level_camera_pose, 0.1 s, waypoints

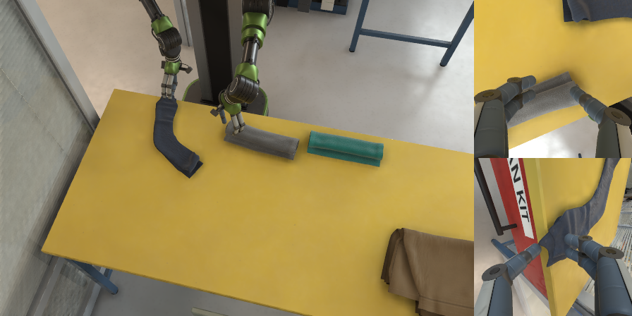R -327 1512 1113, -16 69 -71, -16 -73 -67, 34, tips 0 -26 146, 12 25 147, -12 25 146. L -72 1395 884, -5 98 -20, -63 13 77, 49, tips 0 33 145, 12 -33 146, -12 -33 146. Base. Camera 2328, -3 88 47, 100 3 0
R418878528484569429484427433034t500500500i500500500m500500500 L482849471495598480437513577049t500500500i500500500m500500500 B500500500

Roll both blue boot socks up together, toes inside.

R418878526487578439484437424034i500501500m500501500 Lm500499500
